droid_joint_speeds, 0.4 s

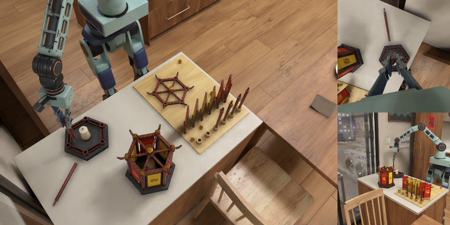R joints 50 42 -5 83 4 46 -2, 401 -494 230, 10 -13 -99, -81 -59 0, 13. Torso joints 436. Base. Camera 1036 -583 1190, -37 37 -85, 66 75 4

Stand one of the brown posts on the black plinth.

[0.14, 0.15, 0.02, -0.12, 0.04, -0.03, -0.12, 0.94, 0.000, 0.000, 0.000, 0.000]
